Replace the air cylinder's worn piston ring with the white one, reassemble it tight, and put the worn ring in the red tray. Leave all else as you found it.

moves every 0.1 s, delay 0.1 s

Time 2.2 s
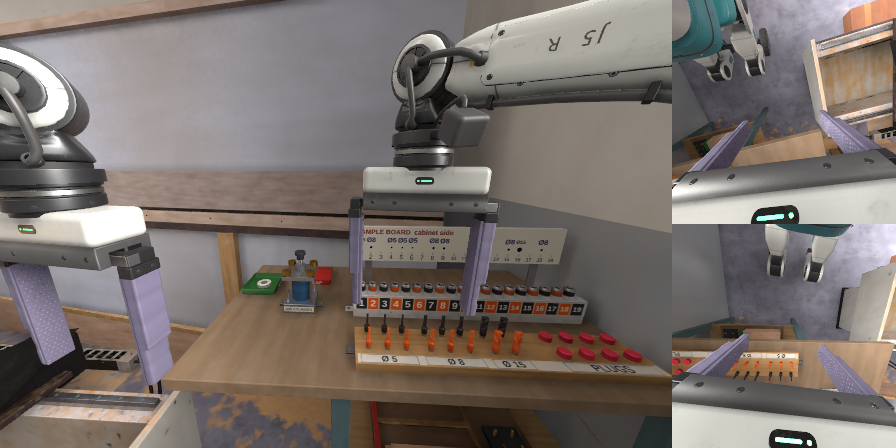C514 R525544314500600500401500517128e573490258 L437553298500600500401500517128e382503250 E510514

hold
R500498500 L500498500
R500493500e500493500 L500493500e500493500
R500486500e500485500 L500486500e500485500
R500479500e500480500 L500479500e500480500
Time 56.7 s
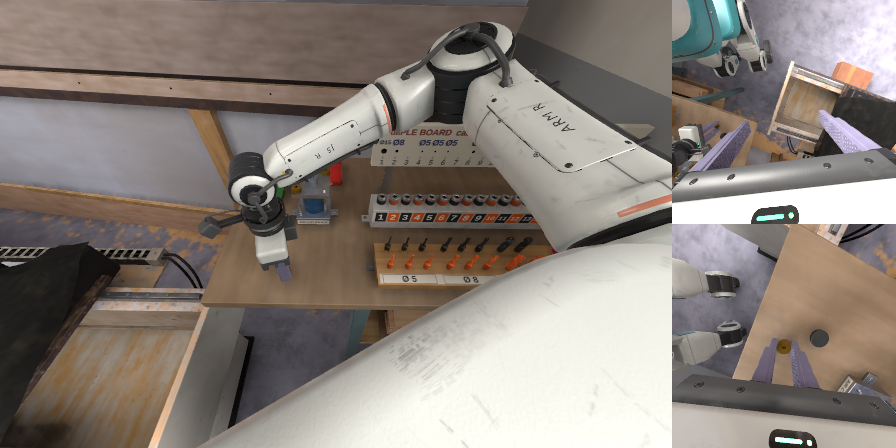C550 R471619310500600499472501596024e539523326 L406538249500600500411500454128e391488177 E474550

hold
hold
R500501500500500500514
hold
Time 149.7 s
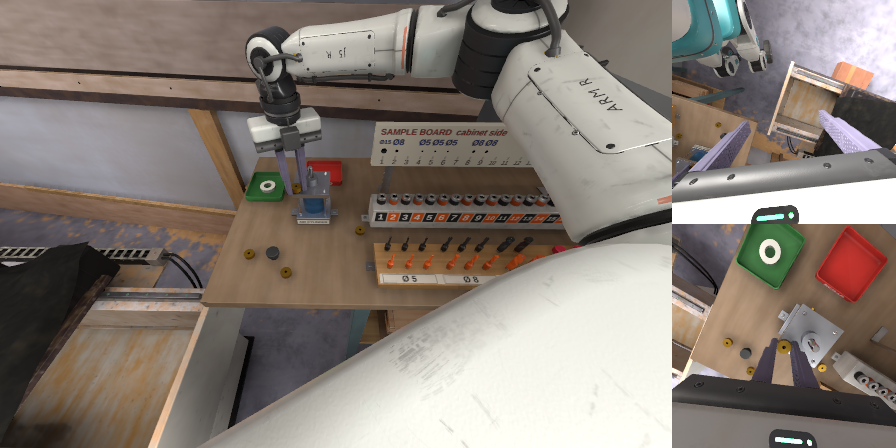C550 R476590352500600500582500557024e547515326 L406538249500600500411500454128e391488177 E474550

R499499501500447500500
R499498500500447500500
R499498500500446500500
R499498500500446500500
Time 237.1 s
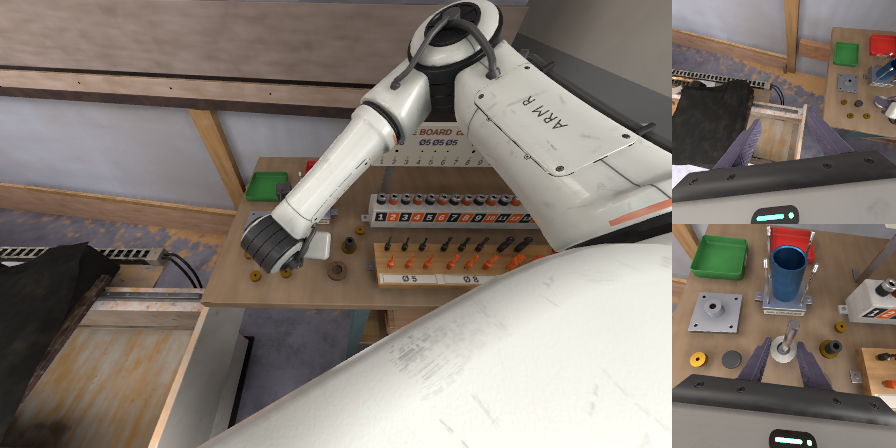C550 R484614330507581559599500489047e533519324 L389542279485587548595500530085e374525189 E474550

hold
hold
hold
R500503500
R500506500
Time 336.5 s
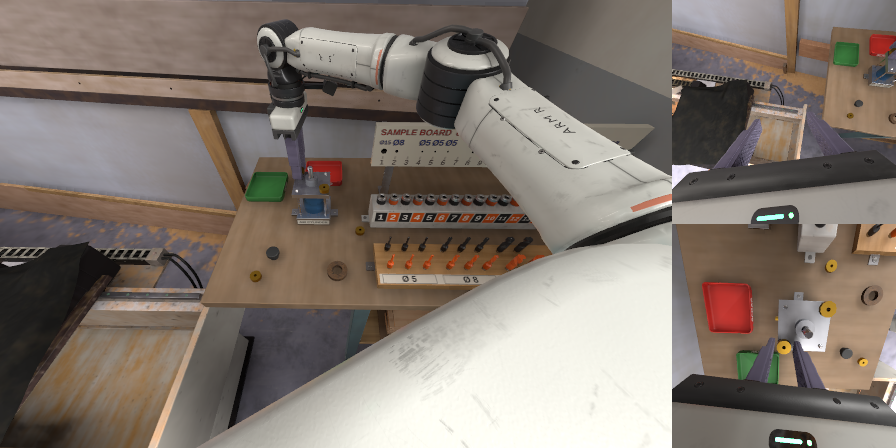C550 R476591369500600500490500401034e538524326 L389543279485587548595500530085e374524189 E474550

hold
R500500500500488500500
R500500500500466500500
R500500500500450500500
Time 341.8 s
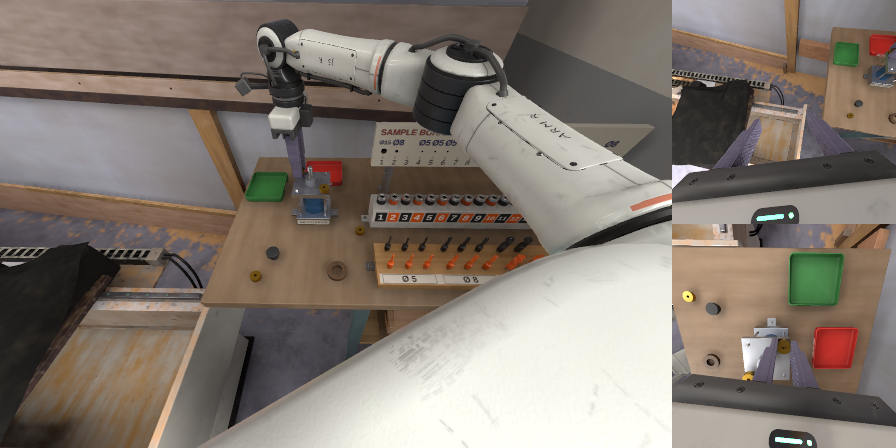C550 R476591369500600500534500594023e538526327 L389543279485587548595500530085e374524189 E474550

R500501500500555500500
R500501500500555500500
R500501500500555500500
R499501500500555500500e500496499
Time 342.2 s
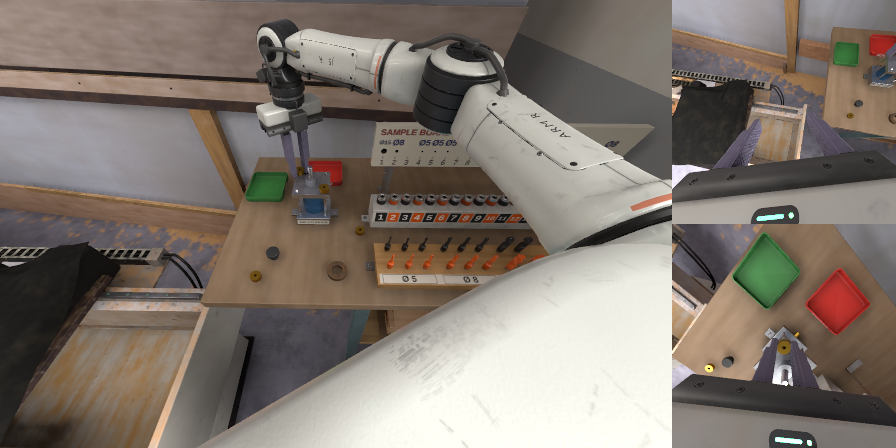C550 R476591369500600500593500538023e538526327 L389543279485587548595500530085e374524189 E474550

R499501500500555500500
R499501500500556500500
R499501500500556500500
R500502500500555500500
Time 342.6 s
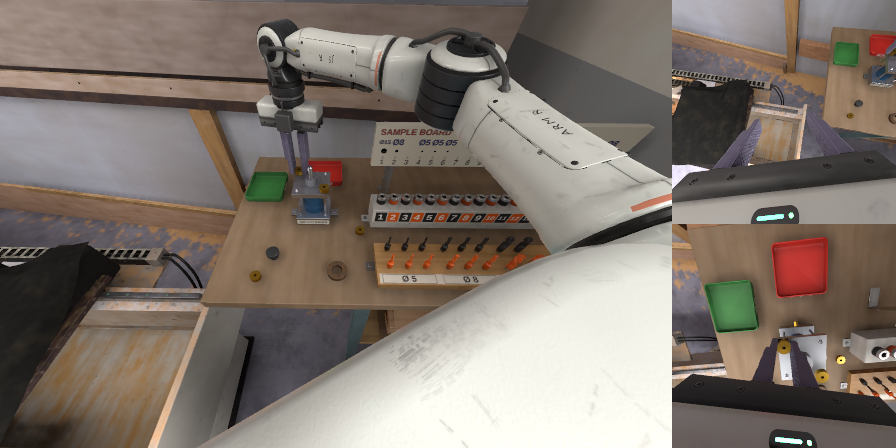C550 R476591369500600500590500456023e538525326 L389542279485587548595500530085e374524189 E474550

R499502500500555500500
R499502500500555500500
R499502500500555500500
R499502500500555500500
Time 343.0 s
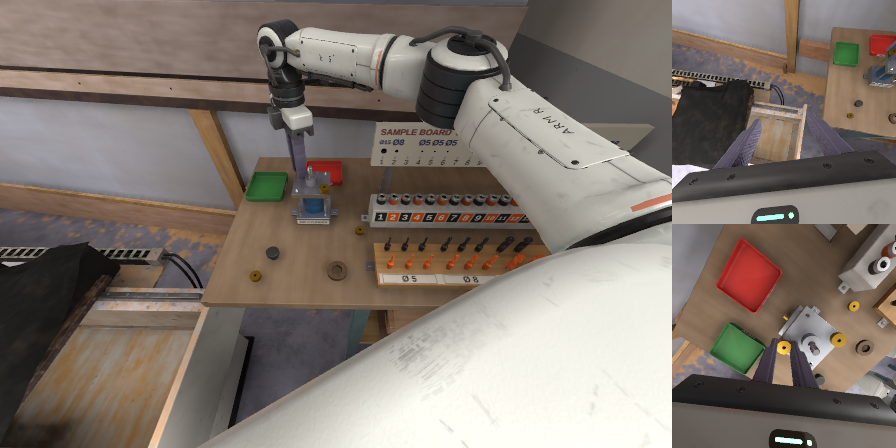C550 R476591369500600500528500404023e538524326 L389542279485587548595500530085e374524189 E474550

R499502500500543500500
R499502500500521500500
hold
hold
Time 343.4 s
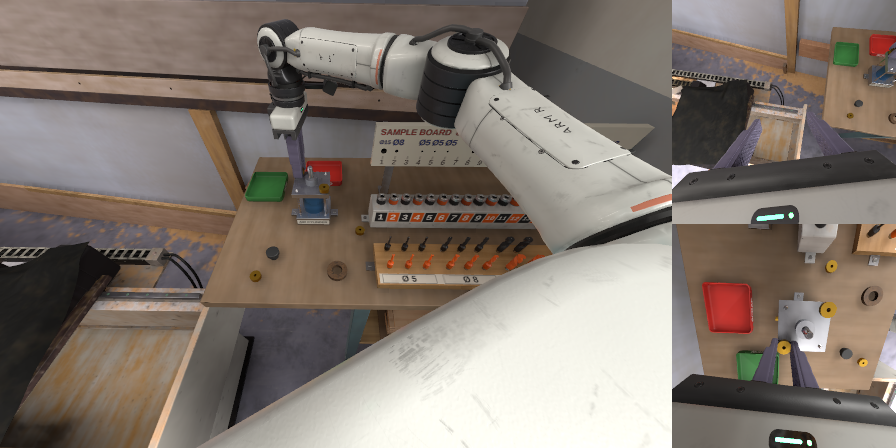C550 R476591369500600500489500401023e538524326 L389542279485587548595500530085e374524189 E474550

R499502500500499500511
hold
hold
hold
R501500500500496500500
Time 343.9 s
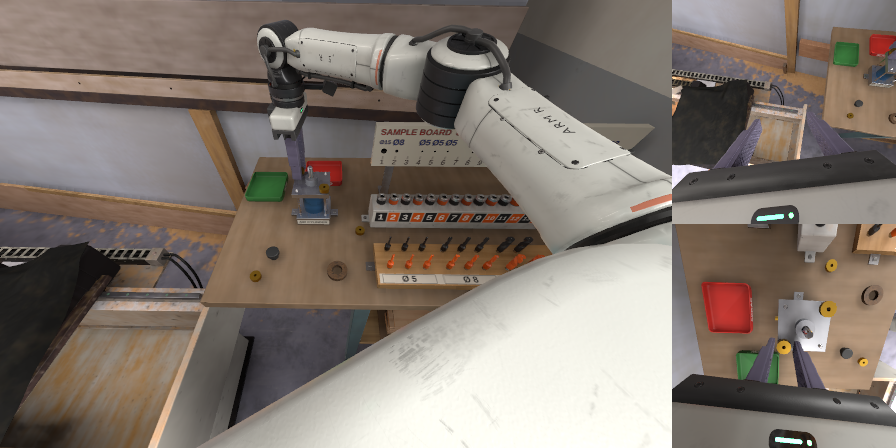C550 R476591369500600500489500401034e538524326 L389542279485587548595500530085e374524189 E474550

R501499500500477500500
R501499500500456500500
R500500500500446500500
R500500500501445500500
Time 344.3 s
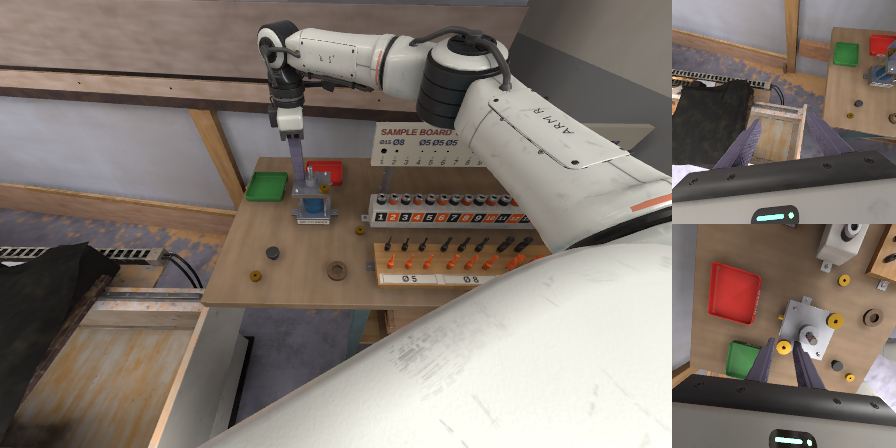C550 R476591368500600500533500406034e538525326 L389542279485587548595500530085e374524189 E474550

R500500500501445500500
R500500500500445500500
R500500501500445500500
R499500501500445500500
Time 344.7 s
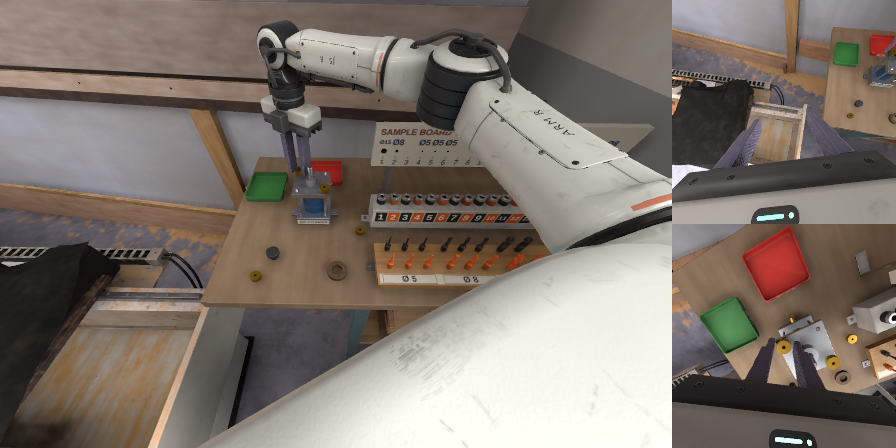C550 R476591369500600500592500461034e539525327 L389542279485587548595500530085e374524189 E474550

R500500500500445500500
R500500499500445500500
R500500500500445500500
R500500500500444500500
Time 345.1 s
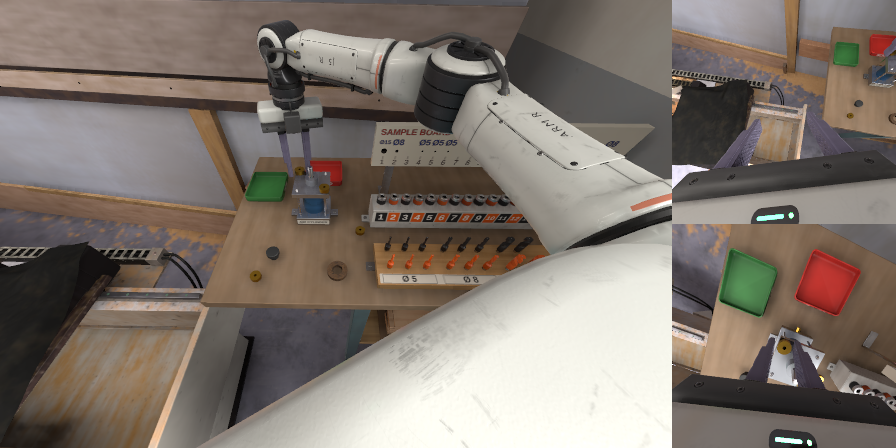C550 R476591369500600500591500542034e538526327 L389542279485587548595500530085e374524189 E474550

R500500500500444500500
R500500500501445500500
R500500500500445500500
R500500500500445500500
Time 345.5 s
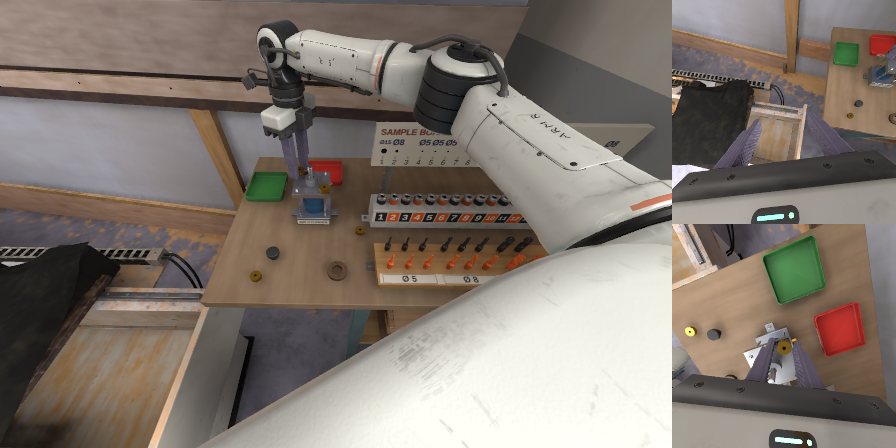C550 R476591369500600500529500596034e538527327 L389542279485587548595500530085e374524189 E474550

R500500500500445500500
R500500500500445500500
R500499500500445500500
R500499500500445500500
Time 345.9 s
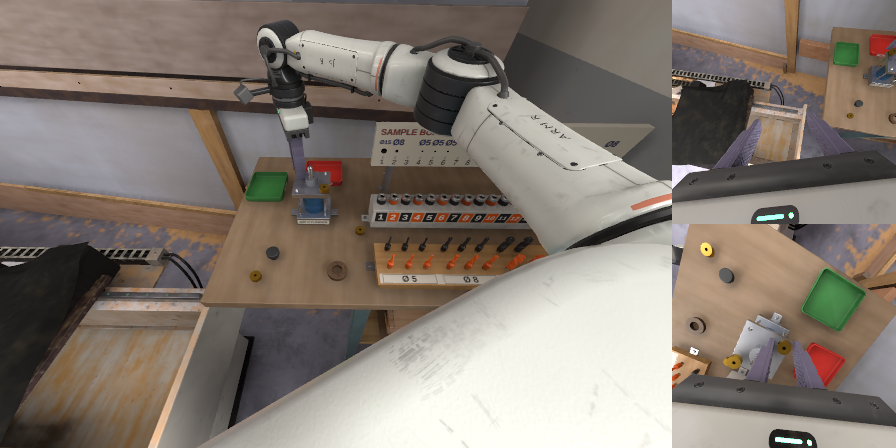C550 R476591369500600500449500586034e539527327 L389542279485587548595500530085e374524189 E474550

R500500500500445500500
R500500501500445500500
R500500500500445500500
R500500500500445500500
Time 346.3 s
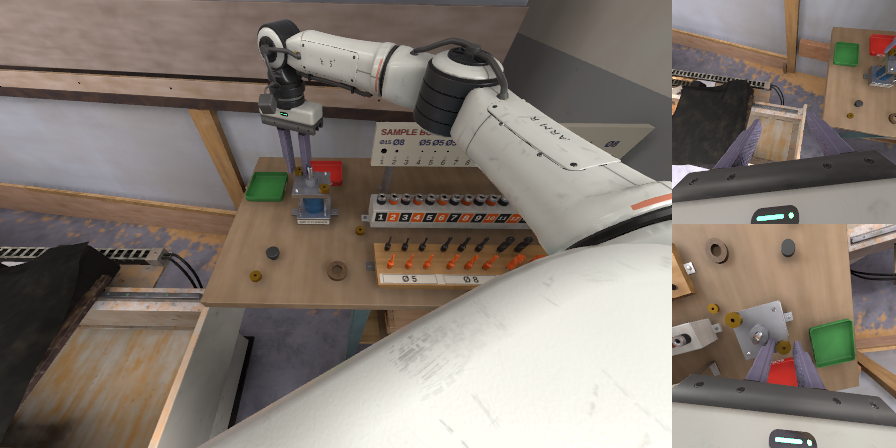C550 R476591369499600500402499520034e539528327 L389542279485587548595500530085e374524189 E474550

R500500500500445499500
R500500500501448499500
R500500500500468500500
R500500500500489500500
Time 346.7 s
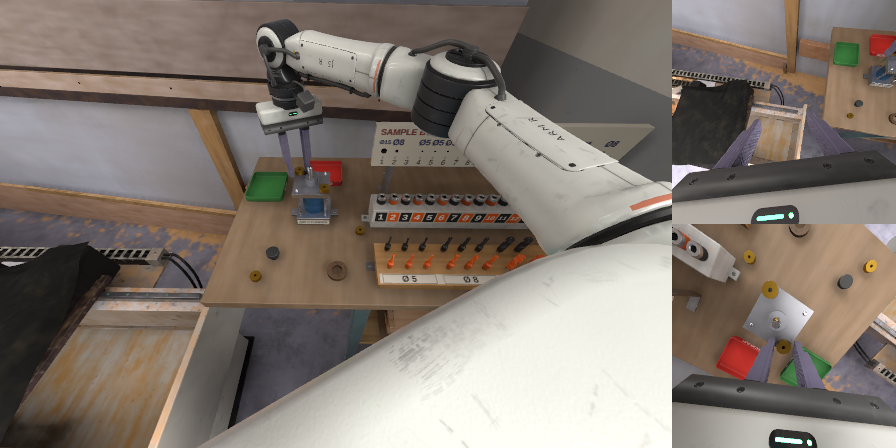C550 R476591369500600500416500446034e538528327 L389542279485587548595500530085e374524189 E474550

R500500500
hold
R500499500500500500466
hold
R500500500
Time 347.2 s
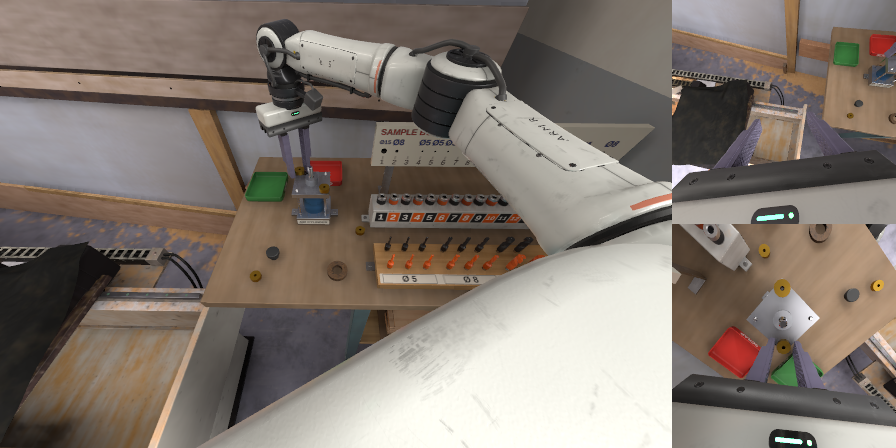C550 R476591369500600500418500442034e538528327 L389542279485587548595500530085e374524189 E474550

hold
hold
hold
R500500500500504500500
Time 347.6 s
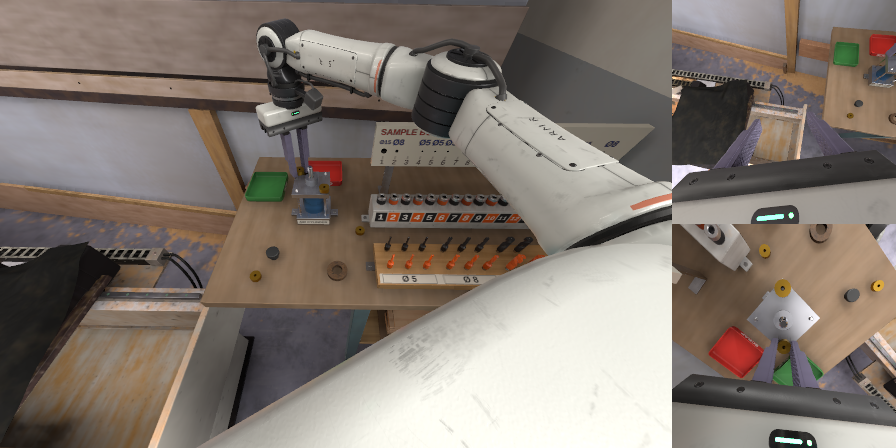C550 R476591369500600500418500443023e538528327 L389542279485587548595500530085e374524189 E474550

R500500500500523500500
R500500500500544500500e501495499
R500500499500553500500
R499501499500555500500
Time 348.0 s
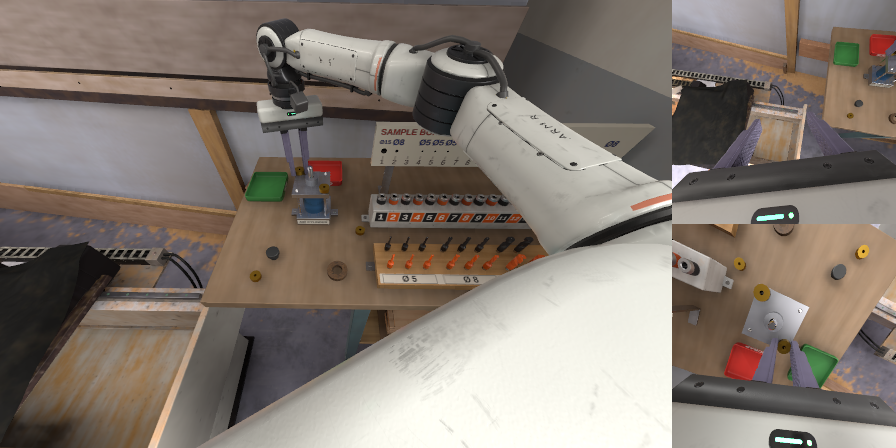C550 R476591369500600500400500493023e538526327 L389542279485587548595500530085e374524189 E474550

R499501499500555501500
R499501500500555501500
R499501500500555500500
R499501500500555501500
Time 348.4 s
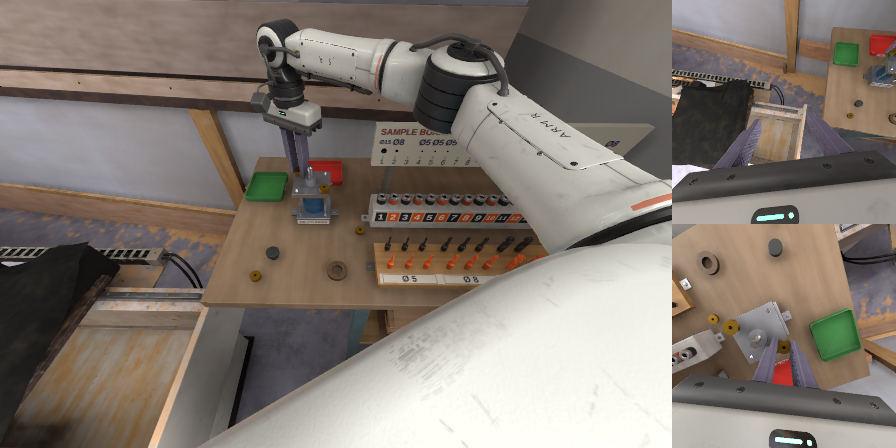C550 R476591369500600500428500569023e538526327 L389542279485587548595500530085e374524189 E474550

R499501500500556501500
R499501500500556500500
R499501500500555500500
R499501500500555500500
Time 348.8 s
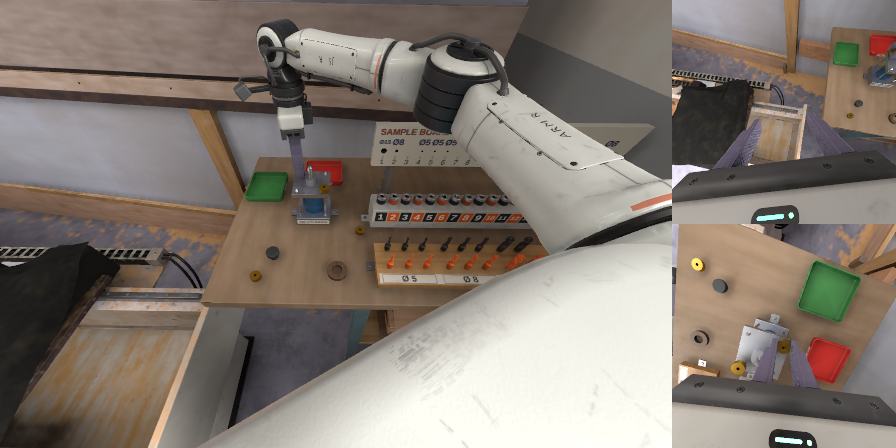C550 R476591369500600500504500600023e538526327 L389542279485587548595500530085e374524189 E474550

R499501500500555500500
R499501500500555500500
R499501500500555500500
R499501500500556500500
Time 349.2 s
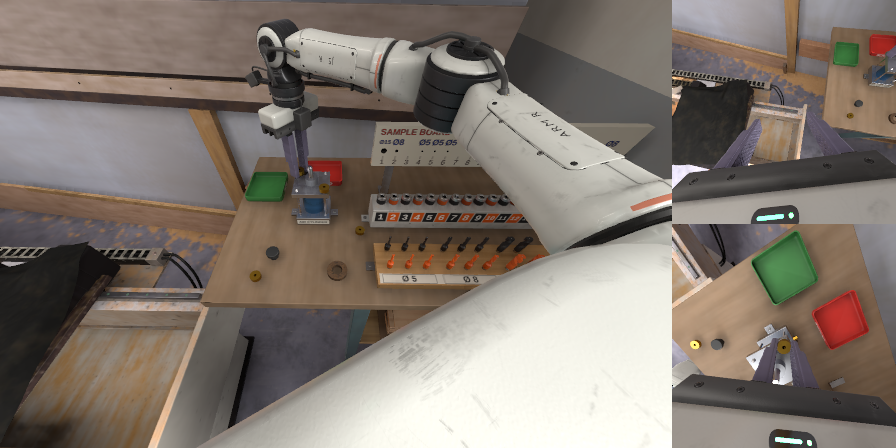C550 R476591369500600500576500565023e538526327 L389542279485587548595500530085e374524189 E474550

R499501500500556500500
R499502500501556500500
R499502500500556500500
R499502500500556500500
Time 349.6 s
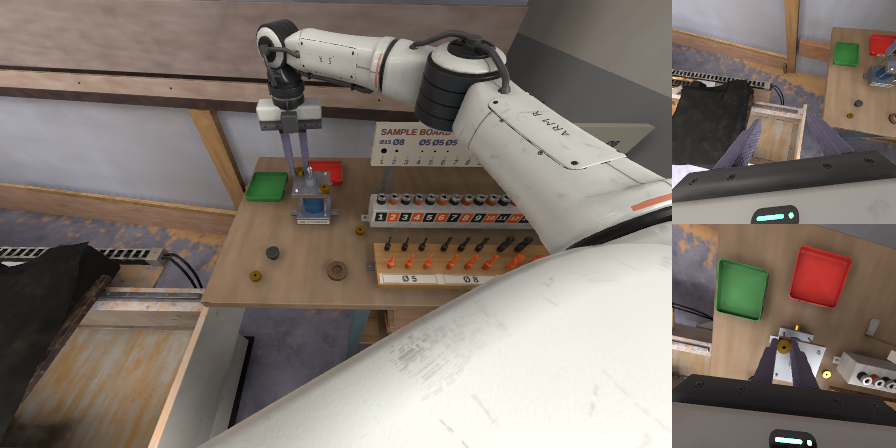C550 R476591369500600500599500488023e538525327 L389542279485587548595500530085e374524189 E474550

R499502500500557500500
R500502501500558500500
R500501501500558501500
R500501501500557500500
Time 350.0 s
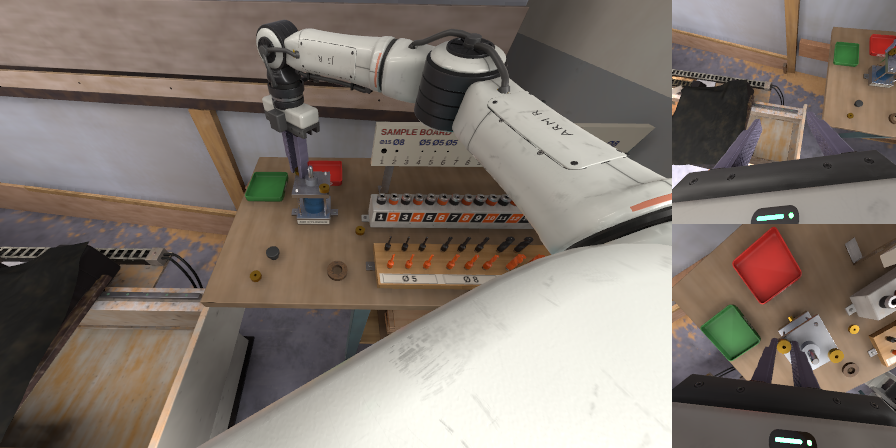C550 R476591368500600500558500418024e539525326 L389542279485587548595500530085e374524189 E474550

R500501501500557500500e499495499
R501501500500554500500
R501501500500534500500
hold
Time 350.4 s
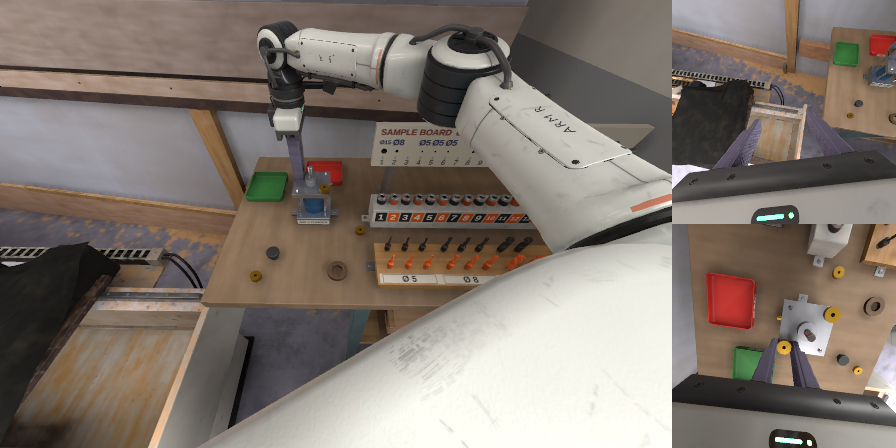C550 R476591369500600500492500400024e538524326 L389542279485587548595500530085e374524189 E474550

R500501500500502500500
hold
R500501500500500500513
hold
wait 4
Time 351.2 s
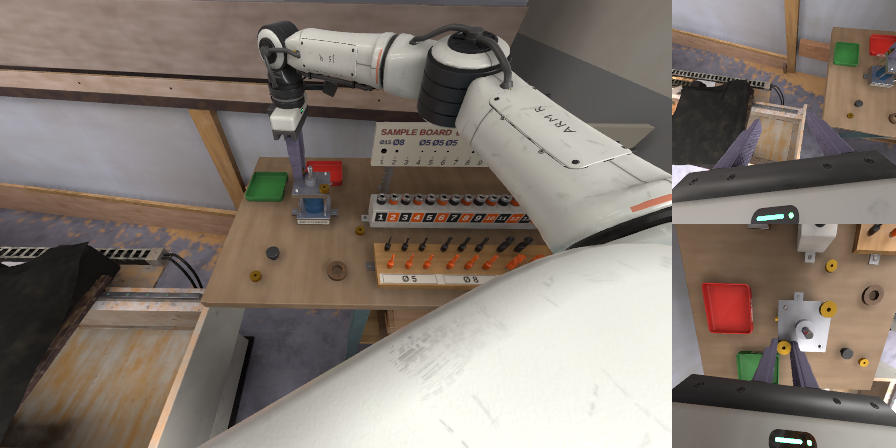C550 R476591369500600500489500401023e538524326 L389542279485587548595500530085e374524189 E474550

hold
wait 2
R500499500
hold
hold
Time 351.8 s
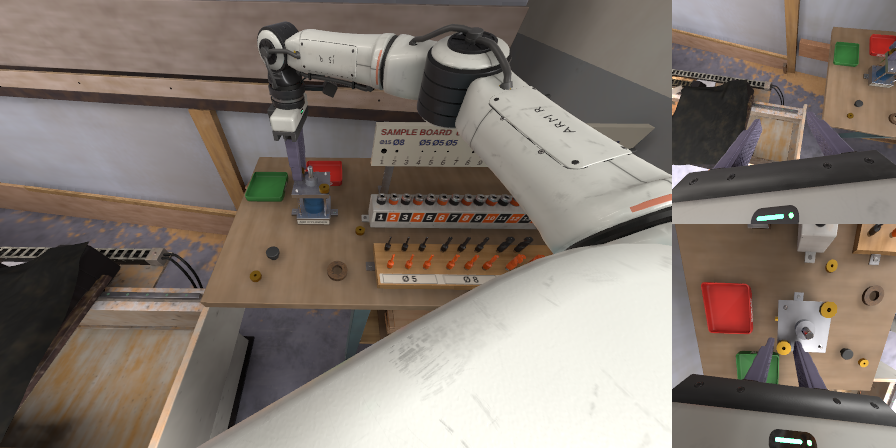C550 R476591369500600500489500401036e538524326 L389542279485587548595500530085e374524189 E474550

hold
R500494500
R500487500
R499477500
R500469499500498500510
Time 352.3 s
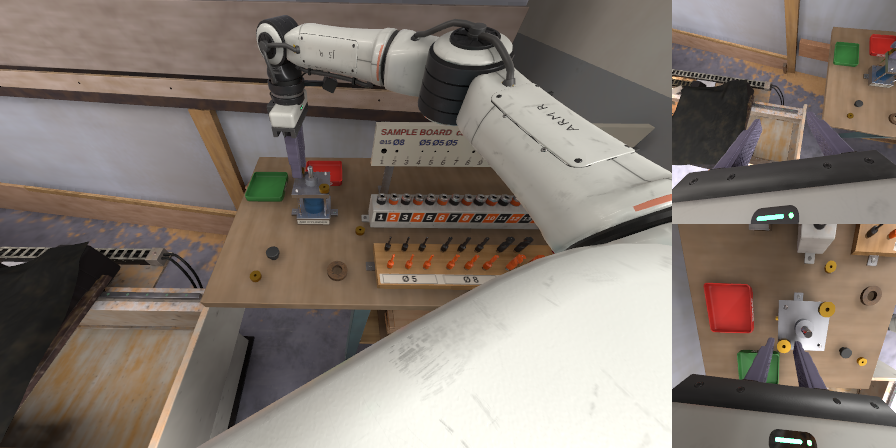C550 R476587369500600500489500401036e538521326 L389542279485587548595500530085e374524189 E474550

R503466498500493500500
R508470496500485500500
R514480492500472500500
R518491488500461500500
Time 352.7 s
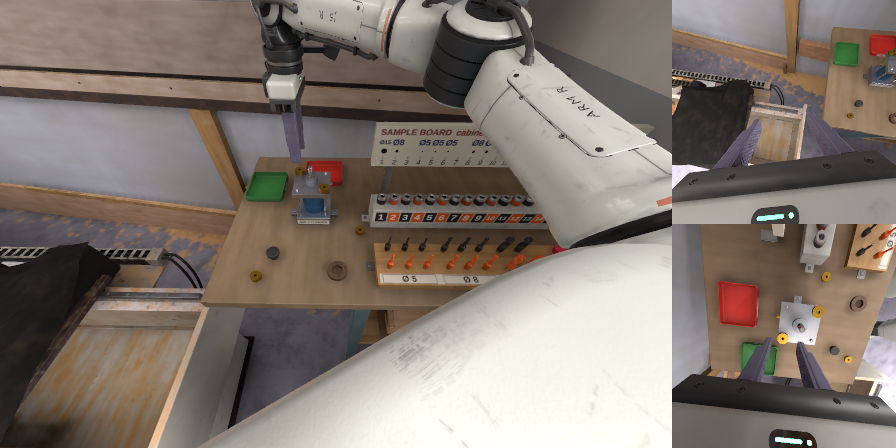C550 R478574367499600500507500400046e542515326 L389542279485587548595500530085e374524189 E474550

R521501486500456499500
R521506486500454499500
R521508486499453500500
R522508486499453500500
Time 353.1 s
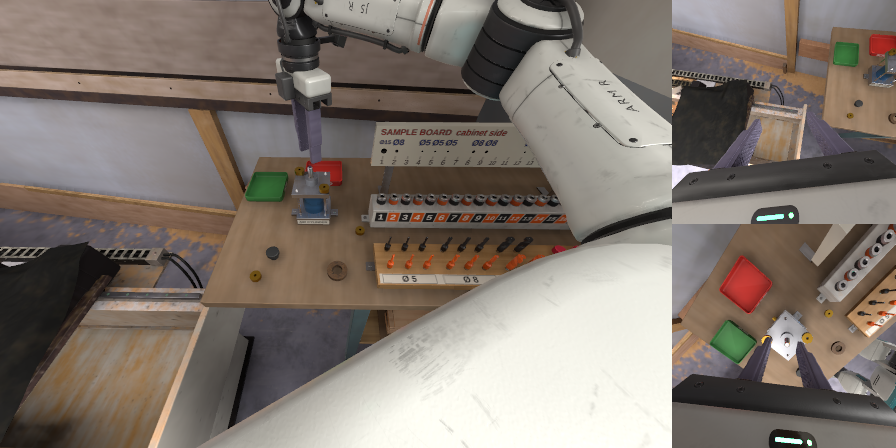C550 R487574361500600501568501426046e556516327 L389542279486587548595499530085e374524189 E474550

R522508485500453500500
R521508485500453500500
R521508486499454499500
R521508486499454499500
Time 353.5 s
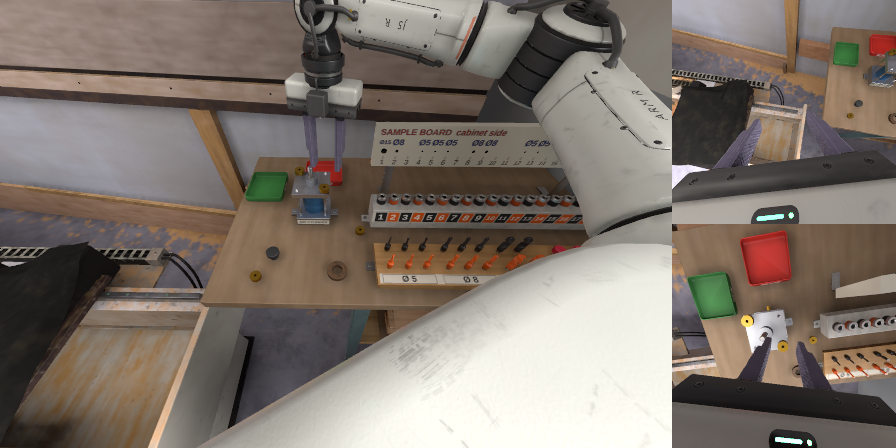C550 R497578355499600501599501489046e568520327 L389542279486587548595499530085e374524189 E474550

R521508486500453500500
R522507486500453500500e525504495
R522507486500453499500e524503494
R521509485500454499500e522505494
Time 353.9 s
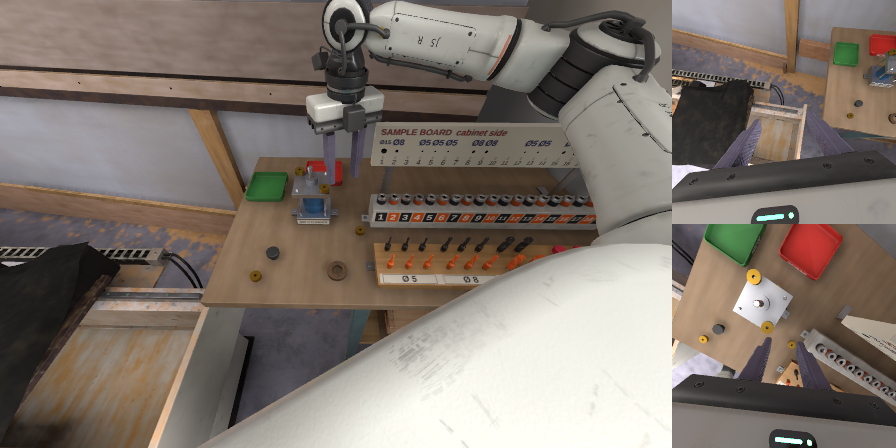C550 R506581349499600501583500556046e579522325 L389542279485587548595499530085e374524189 E474550

R521515486499455499500
R519523488499458500500
R514534491499469500500
R509543494500480500500
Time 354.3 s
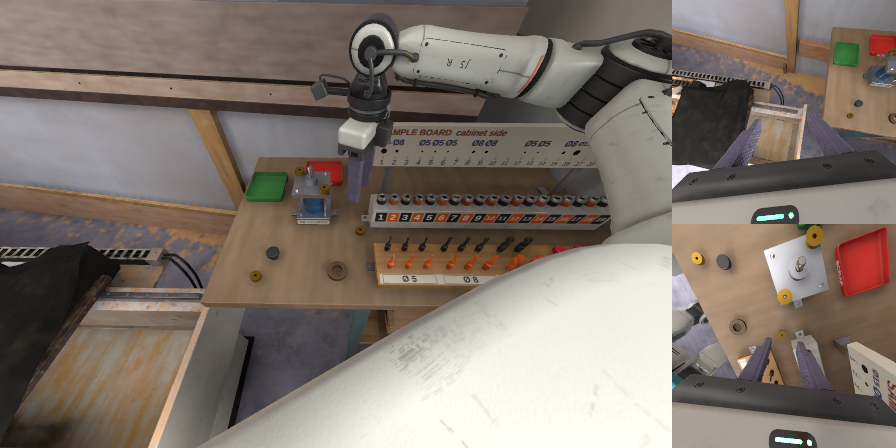C550 R515589343499600500532500595046e588527323 L389543279485587548595499530085e374524189 E474550

R504546497500490500500
R501543499
R500532500
R500520500
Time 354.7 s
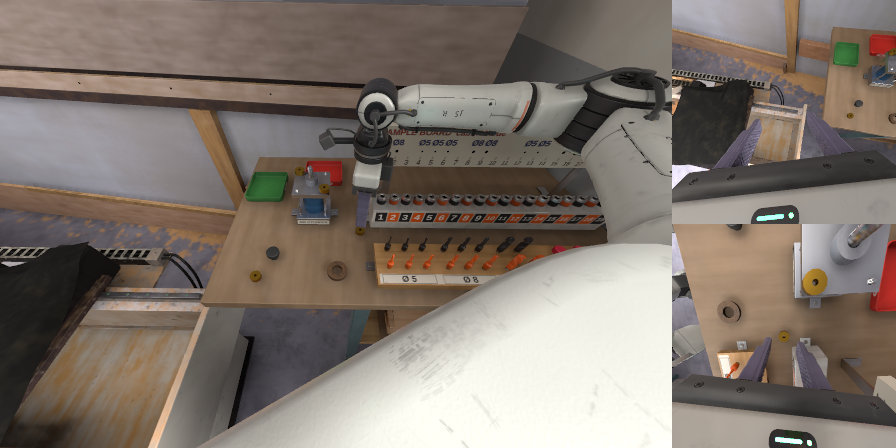C550 R517608342500600500520500598046e589534323 L389543279485587548595500530085e374524188 E474550

R500509500
hold
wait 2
R500500500
hold
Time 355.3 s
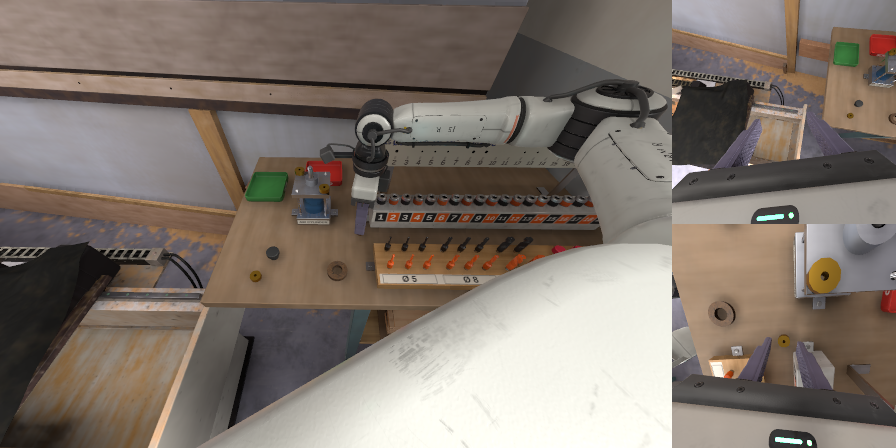C550 R517612342500600500520500598046e589535323 L389543279485587548595500530085e374524189 E474550

hold
R500507500
R500514500e498501501
R500516500500500499500
R500514500
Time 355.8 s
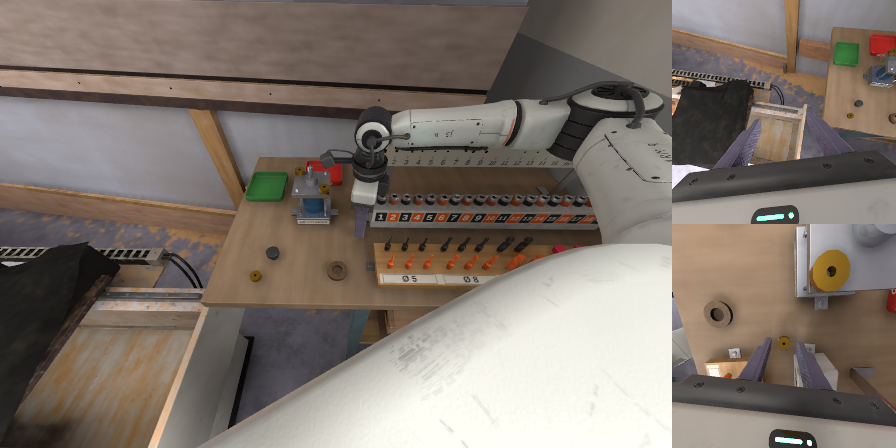C550 R517616342500600500520500598046e588536323 L389542279485587548595500530085e374524189 E474550

R500511499
R500508500
hold
R500501500
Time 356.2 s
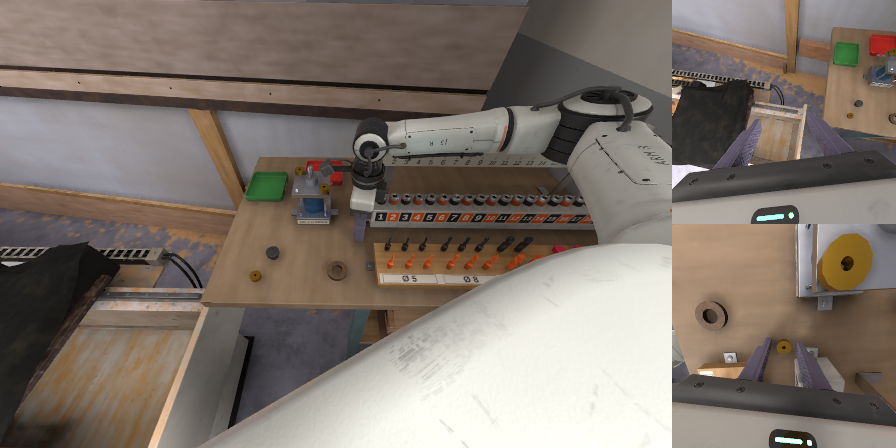C550 R517620342500600500520500598046e588537323 L389542279485587548595500530085e374524189 E474550

R500500500500500500460
R500500500500500500460
R500500500500500500460
R500500499500500500460
R500500499500500500477
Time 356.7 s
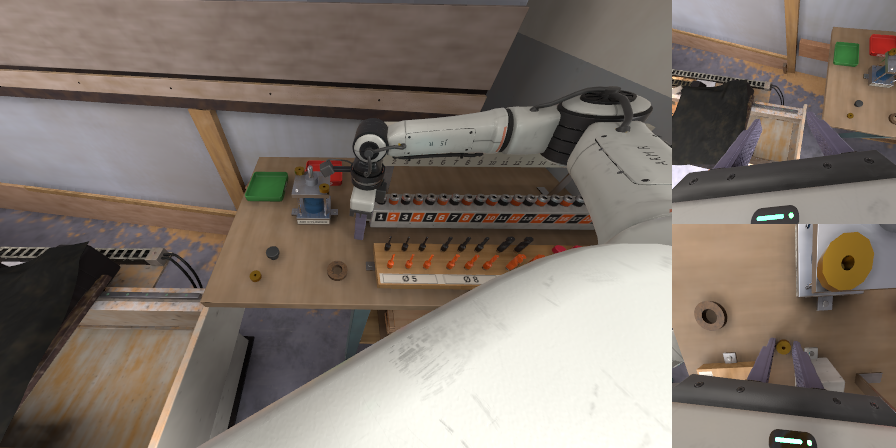C550 R517620342500600500520500598023e588537323 L389542279485587548595500530085e374524189 E474550

hold
hold
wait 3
R500493500
R500484500
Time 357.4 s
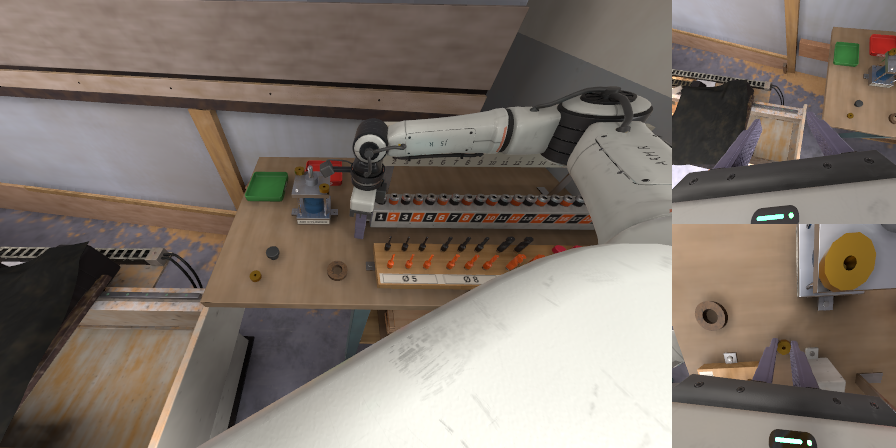C550 R517619342500600500520500598023e588537323 L389542279485587548595500530085e374524189 E474550

R500471501
R500461501
R500455500
R500454500499499500500
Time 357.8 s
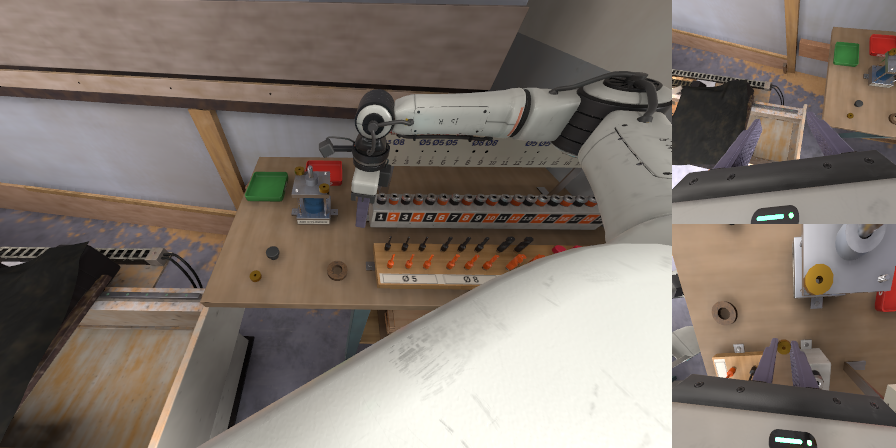C550 R517603342500600501520499598023e589532323 L389542279485587548595500530085e374524189 E474550

R498456502499493500500
R494459506500484500500
R490469511500471499500e485486505
R486481515500460499500e480490507
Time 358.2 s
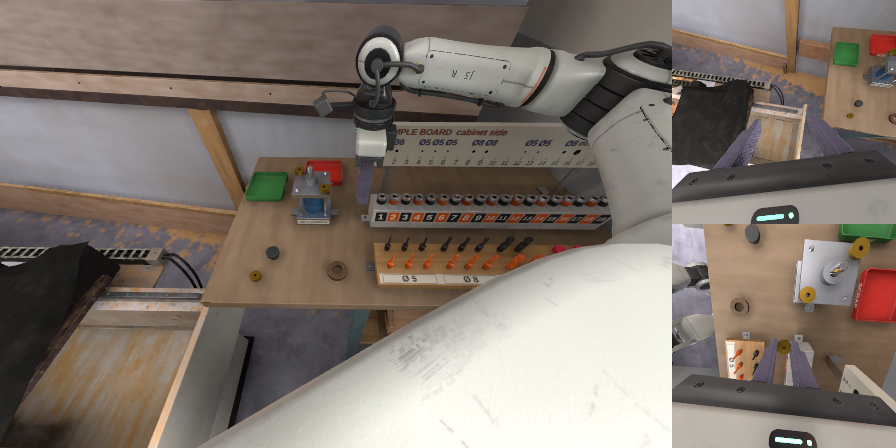C550 R514586345500600500495500600023e586525324 L389542279485587548595500530085e374524189 E474550

R484491518500454500500e480496507
R484497519500451500500e481498506
R484499519500451500500
R483499518500451500500
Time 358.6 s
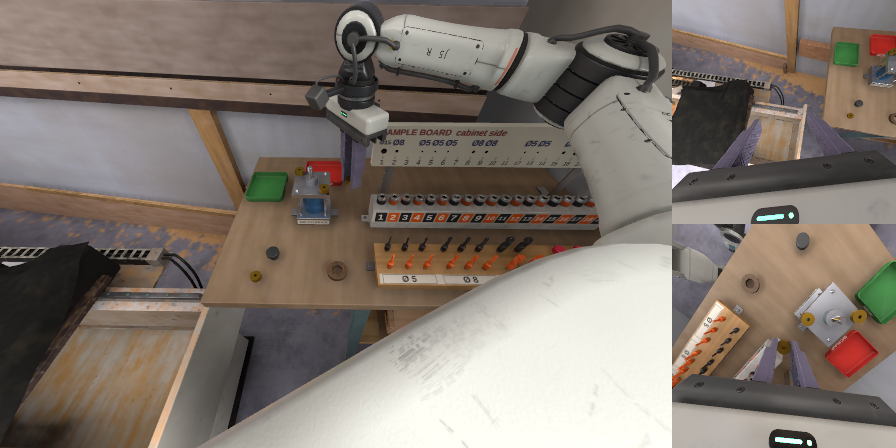C550 R507584353501600499431501572023e577524326 L389543279485587548595500530085e374524189 E474550

R484499518501451501500
R484500519501450501500
R484499519500450500500
R484499518500451500500
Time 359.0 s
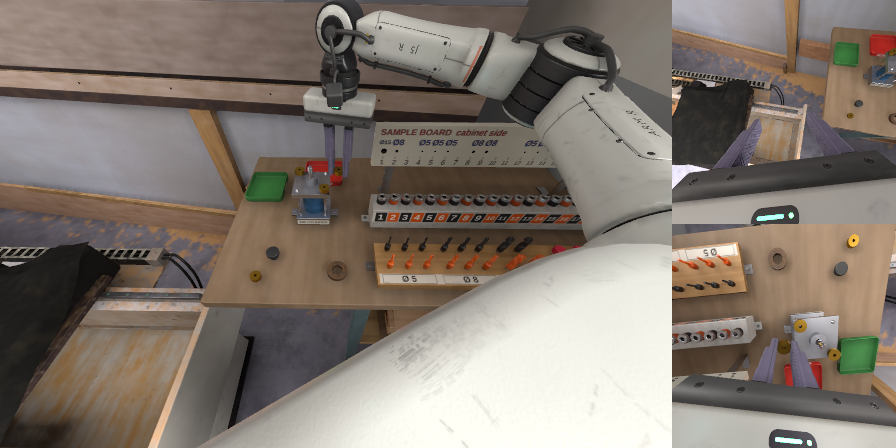C550 R500583361500600499400500506023e567525328 L389542279485587548595500530085e374524189 E474550

R484499518501453500500
R486500517501456500500
R490502512501467500500
R493505507501479500500
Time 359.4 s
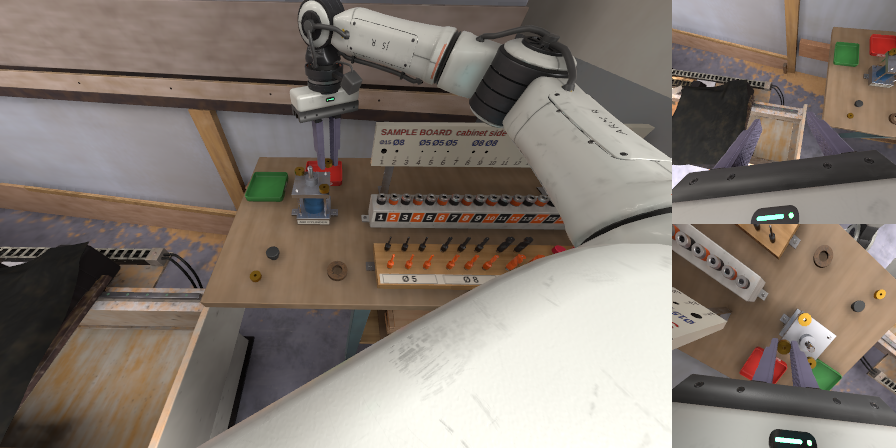C550 R494584367501600499416500446023e557526329 L389543279485587548595500530085e374524189 E474550

R497506504501490500500
R499506501
R500504500
hold
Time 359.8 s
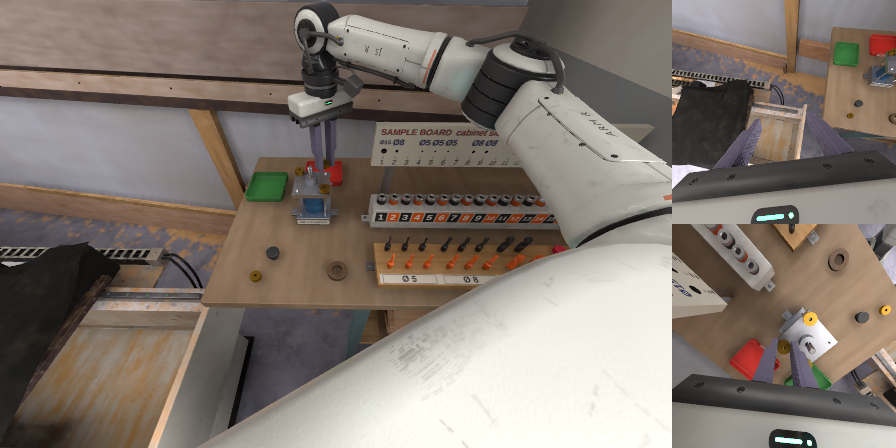C550 R493586368501600500421501439023e556527329 L389542279485587548595500530085e374524189 E474550

hold
hold
R501504500499500501500
R501508500
R500508500
